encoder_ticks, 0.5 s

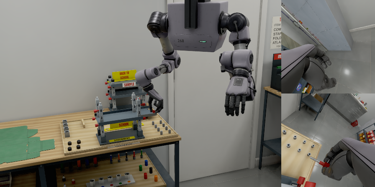R joints -45 1 139 24 -103 -119, 100 -230 1035, 18 -14 -97, -51 83 -21, 12, tips 16 32 124, 22 60 126, 5 59 125, -12 43 56, -28 40 51. L joints 13 12 127 11 -102 7, 480 310 1250, 0 1 -100, -100 0 0, 38, tips 15 -21 124, 23 -73 125, 5 -73 125, -13 -74 122, -34 -74 109. Torso joints 726. Base. Camera 1741 583 1738, -83 -46 -31, -47 88 -4
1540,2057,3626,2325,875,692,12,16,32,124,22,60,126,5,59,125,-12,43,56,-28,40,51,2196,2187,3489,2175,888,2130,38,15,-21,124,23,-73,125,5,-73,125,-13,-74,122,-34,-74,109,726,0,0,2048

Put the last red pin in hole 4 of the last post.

1743,2173,3581,2394,834,1024,0,17,46,120,21,51,123,5,54,123,-12,43,56,-28,40,51,2196,2187,3489,2175,887,2130,38,15,-20,124,23,-73,125,5,-73,125,-14,-74,122,-34,-74,109,726,0,0,2048
